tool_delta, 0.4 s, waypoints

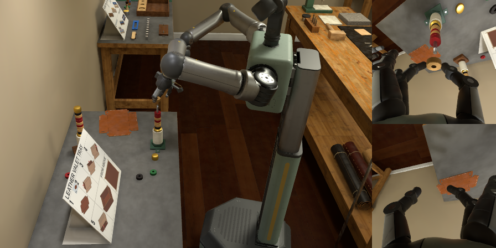R -77 1108 1891, -41 91 5, -12 0 -99, 53, tips 0 -36 145, 23 103 129, 0 35 146, -23 101 131. L -103 994 1585, -33 93 16, -46 -1 -89, 28, tips 0 23 144, 23 -78 145, 0 -22 146, -23 -78 146. Base. Camera 1291, 2 59 81, 100 -4 0

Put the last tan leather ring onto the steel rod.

R500500500500500500501t500500500i500500500m500500500r500503498 L502500504500500500485t500494498i500500500m500510497r500500500 B500500500
